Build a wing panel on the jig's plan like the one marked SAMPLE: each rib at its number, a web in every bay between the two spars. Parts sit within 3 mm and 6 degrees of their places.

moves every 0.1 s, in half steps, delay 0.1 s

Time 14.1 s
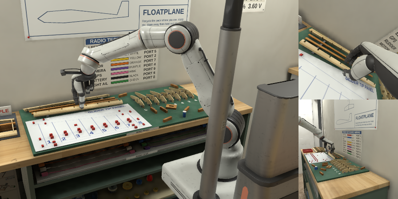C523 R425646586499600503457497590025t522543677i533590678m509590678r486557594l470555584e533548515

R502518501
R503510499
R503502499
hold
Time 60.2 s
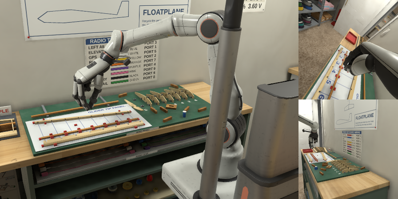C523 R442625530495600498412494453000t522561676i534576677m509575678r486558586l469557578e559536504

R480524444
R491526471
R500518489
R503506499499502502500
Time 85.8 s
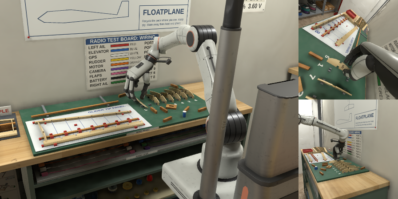C523 R493650619501600500412501452024t521544676i534589678m509589678r486557594l470555584e556555548

R503506499
R501500498
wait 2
R503498499t500505500i500495500m500495500
R504498501
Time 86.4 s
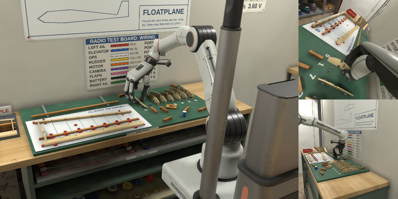C523 R493651619500600500412501452024t521544676i534589678m509589678r486557594l470555584e556555548

R506498502t500505500i500495500m500495500
R506498500t500504500i500495500m500495500
R506498500t500504500i500495500m500495500
R506498502t500504500i500495500m500495500
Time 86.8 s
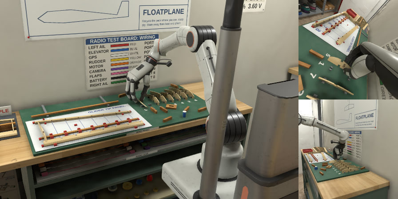C523 R494651620500600500412501452009t521550677i534582678m509581678r486557594l470555584e556555548

R506498502t500504500i500495500m500495500
R506498500t500504500i500495500m500495500
R504498499t500499500i500494500m500495500
R504498501t500503499i499499499m500499499r500500499
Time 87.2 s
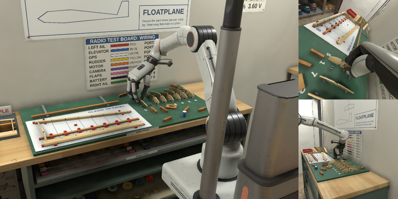C523 R495650620500600500412501452002t521553677i534577678m509577678r486557594l470555584e556555548

R504500501t501506498i499500499r500500496l500501497
Rl501500496
R503498499t501506499i500498500m500498500r500500496l501501496
Ri500496499m500496499r500500496l501501497
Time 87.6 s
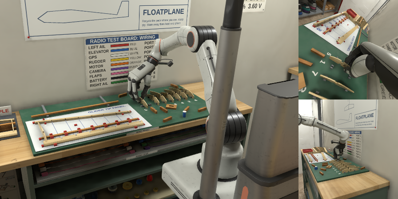C523 R495651620500600500412501452000t521555676i534577678m509577678r486557590l470556581e556555549

Rt500504499r500500496l500501497
Ri499497499r500501496l500501497
Rl500501497
hold
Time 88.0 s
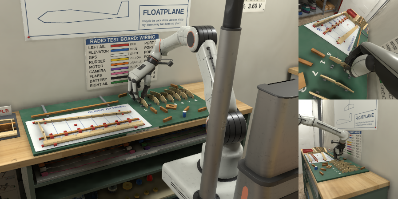C523 R495651620500600500412501452000t521555677i534576678m509576678r486558585l470557577e556555549

Rm500498499r499502498
hold
R503494499
R501478498
R498458493
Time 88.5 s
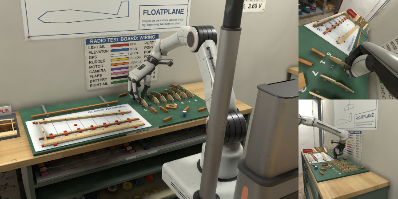C523 R495650620501600500412501452000t521555677i534576678m509576678r486559583l469558576e557555548

R482442472
R466438447499498502500
R451454425
R444474414497500501500
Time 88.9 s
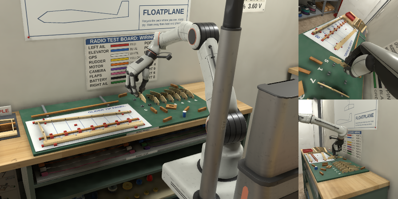C523 R490638613499600501413500452000t521555677i534576678m509576678r486559583l469558576e556549539

R441488409497500503500
R443494409
R441498409496500505500
R441498409
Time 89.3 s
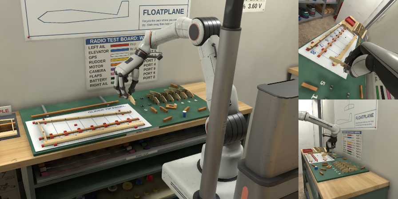C523 R476636593499600499413498451000t521555676i534576678m509576678r486559583l469558576e555543528

R441498411498500506500
R440498408498500506500
R441498409498500506500
R443500409498500506500
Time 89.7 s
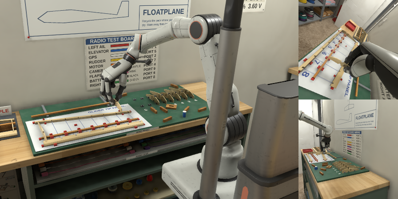C523 R461636571496600498413495451000t521555676i534576678m509576678r486559583l469558576e554540520

R446508413
R451518423497500503500
R466524447
R482526472499500504500
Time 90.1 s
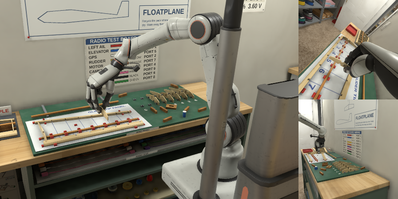C523 R451639555495600497413494451000t521555676i534576678m509576678r486559583l469558576e552539515

R495516490
hold
hold
hold
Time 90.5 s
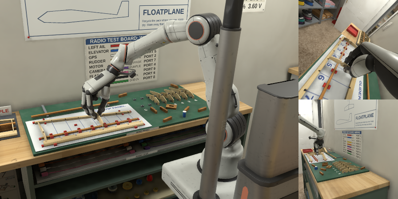C523 R449642553494600496413493451000t521555676i534576678m509576678r486559583l469558576e552540515

hold
R504502499499500502500
R505508498497500503500
R505510498
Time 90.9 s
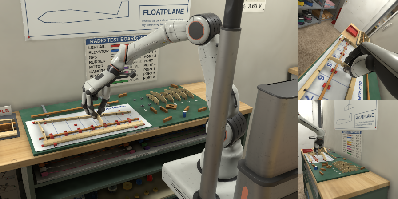C523 R449643553493600496413492451000t521555676i534576678m509576678r486559583l469558576e552540516

R503508497
R503506499
R503508499
R503508499
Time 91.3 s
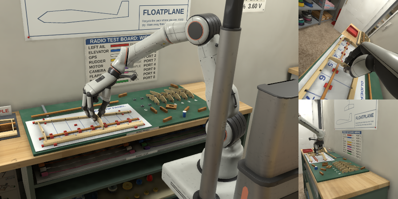C523 R449645553492600495413491451000t521555676i534576678m509576678r486559583l469558576e551540516

R503506499
R503506499
R504508499
R503508499
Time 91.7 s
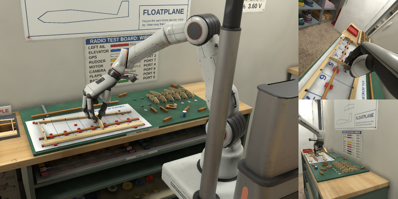C523 R449647553492600495413491451000t521555676i534576678m509576678r486559583l469558576e550540517

R503506499
R503504499
hold
hold
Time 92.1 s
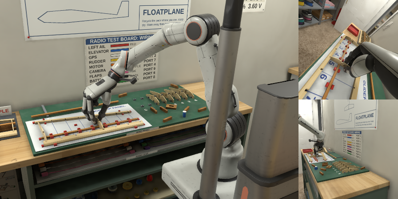C523 R449649553492600495413491451000t521555676i534576678m509576678r486559583l469558576e550540517

Ri500499500
Rt500502500m500499500
R504496499t500499500i500500499m500501500
R503494499i500501500
